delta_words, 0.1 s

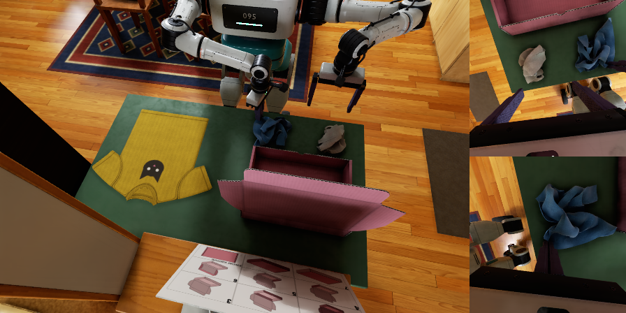R 56 889 680, 0 100 0, -50 0 -86, 2. L 301 773 632, 0 100 0, -97 0 26, 128. Base. Camera 903, -4 87 49, 100 5 0

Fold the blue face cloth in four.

R left 6 up 5 away 1 ccw 1 close 2 L left 14 down 2 away 1 cw 7 close 29
